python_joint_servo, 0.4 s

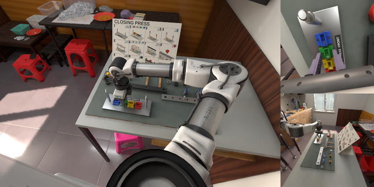R joints 28 95 -99 119 -90 80 -5, 604 219 848, 0 0 -100, 99 11 0, 31. Torso joints 627. Base. Camera 243 22 1412, 60 18 -78, 29 -96 0
arm.servo_j([0.487, 1.658, -1.721, 2.080, -1.567, 1.393, -0.091])
arm.gripper.move(0.031)
torso.move(0.627)
base.move(0.000, 0.000, 0.000)

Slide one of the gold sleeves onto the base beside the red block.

arm.servo_j([0.592, 1.682, -1.658, 2.067, -1.513, 1.437, -0.211])
torso.move(0.629)
